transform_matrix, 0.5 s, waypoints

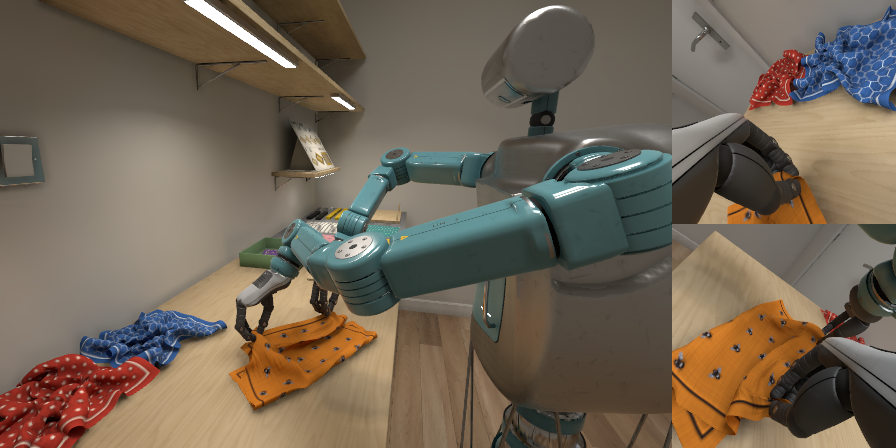R 476 -88 832, 1 2 -100, 49 87 2, 0, tips 15 43 122, 21 58 125, 4 57 124. L 601 59 836, 2 2 -100, -65 -76 -2, 0, tips 16 -40 122, 21 -54 124, 4 -57 124. Base. Camera 308 655 1220, 20 -96 -22, -98 -20 1
right matrix: -0.873 0.488 0.015 0.476 0.488 0.873 0.020 -0.088 -0.003 0.025 -1.000 0.832; gripper: 0.000; thumb: 0.015 0.043 0.122; index: 0.021 0.058 0.125; middle: 0.004 0.057 0.124
left matrix: 0.763 -0.646 0.016 0.601 -0.646 -0.763 0.019 0.059 0.000 -0.025 -1.000 0.836; gripper: 0.000; thumb: 0.016 -0.040 0.122; index: 0.021 -0.054 0.124; middle: 0.004 -0.057 0.124
base: 0.000 0.000 0.000

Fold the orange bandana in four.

right matrix: -0.857 0.516 0.004 0.458 0.515 0.856 0.030 -0.083 0.012 0.027 -1.000 0.886; thumb: 0.016 0.048 0.120; index: 0.021 0.052 0.123
left matrix: 0.745 -0.667 0.008 0.575 -0.667 -0.745 0.027 0.067 -0.012 -0.026 -1.000 0.887; thumb: 0.016 -0.048 0.120; index: 0.021 -0.050 0.122; middle: 0.004 -0.055 0.123
